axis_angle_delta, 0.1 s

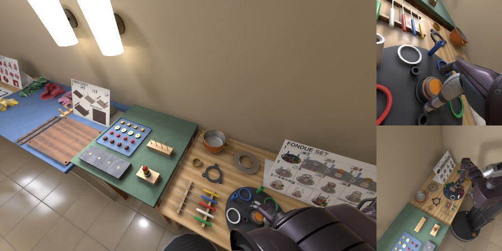R 153 -385 52, 0 -3 -100, 100 8 0, 79, tips 13 -6 105, 20 85 105, 5 85 105, -9 34 55, -18 33 49. Base. Head -17 47. Camera 125 -27 824, 65 -20 -73, -29 -96 0

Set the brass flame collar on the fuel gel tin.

position: 0.7 0.3 2.8; rotation: 0.13 -0.08 -0.99 0.5; gripper: 7.9; thumb: 0.0 -0.1 0.0; index: 0.0 0.0 0.0; middle: 0.0 0.0 0.0; ring: 0.0 0.1 0.0; little: 0.0 0.0 0.0
base: 0.0 0.0 0.0
